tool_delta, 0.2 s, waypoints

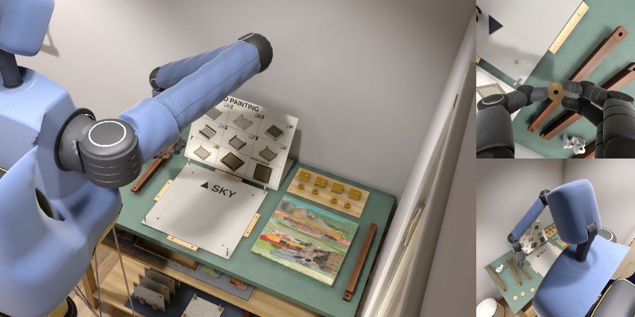R -217 1485 1534, 0 100 -1, -99 0 -17, 21, tips 0 -23 158, 15 21 160, -15 21 159. Base. Camera 1571, 3 70 72, 100 -5 0

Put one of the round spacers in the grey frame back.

R502482500500500500485t500506497i500495498m500495498 B500500500
